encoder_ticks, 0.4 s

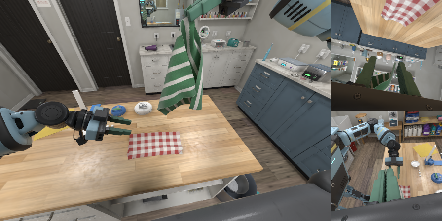R joints 128 43 -74 78 -29 81 -53, 469 -130 1385, -15 88 -44, 98 20 8, 3. L joints 104 54 -95 111 134 -35 -59, 453 76 1061, 3 -88 -47, 100 4 1, 39. Torso joints 472. Base. Head -10 42. Camera 151 -15 1399, 73 -13 -67, -18 -98 0
3504,2534,1205,2932,1724,2973,1446,3,3235,2658,966,3314,3577,1645,1379,39,472,0,0,2048,1933,2527

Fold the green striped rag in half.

3498,2539,1210,2937,1730,2963,1447,4,3234,2658,966,3314,3577,1645,1379,39,472,0,0,2048,1934,2522
